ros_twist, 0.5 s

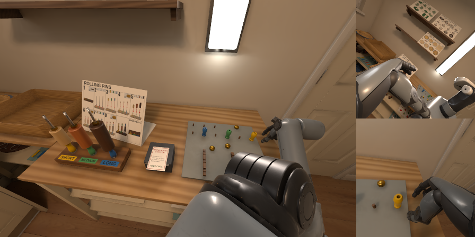R 55 -704 61, 34 8 -94, 4 -100 -7, 24, tips 17 19 124, 26 74 125, 6 44 74, -13 40 66. L 169 295 547, -27 -93 -24, -96 28 -1, 96, tips 17 13 122, 29 -106 123, 6 -107 125, -18 -107 121. Base. Head -49 40. Camera 106 -64 568, 50 -58 -64, -76 -65 0

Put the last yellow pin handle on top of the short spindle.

right_twist: {linear: {x: 0.016, y: 0.006, z: -0.016}, angular: {x: 0.00, y: 0.00, z: 0.00}}
right_gripper: {position: 0.024}
right_thumb: {thumb_x: 0.000, thumb_y: 0.000, thumb_z: 0.000}
right_index: {index_x: 0.000, index_y: 0.000, index_z: 0.000}
right_middle: {middle_x: 0.000, middle_y: 0.000, middle_z: 0.000}
right_ring: {ring_x: 0.000, ring_y: 0.000, ring_z: 0.000}
left_twist: {linear: {x: 0.000, y: 0.000, z: 0.000}, angular: {x: 0.00, y: 0.00, z: 0.00}}
left_gripper: {position: 0.096}
left_thumb: {thumb_x: 0.000, thumb_y: 0.000, thumb_z: 0.000}
left_index: {index_x: 0.000, index_y: 0.000, index_z: 0.000}
left_middle: {middle_x: 0.000, middle_y: 0.000, middle_z: 0.000}
left_ring: {ring_x: 0.000, ring_y: 0.000, ring_z: 0.000}
cmd_vel: {linear: {x: 0.000, y: 0.000}, angular: {z: 0.000}}
head: {pan: 0.00, tilt: 0.00}
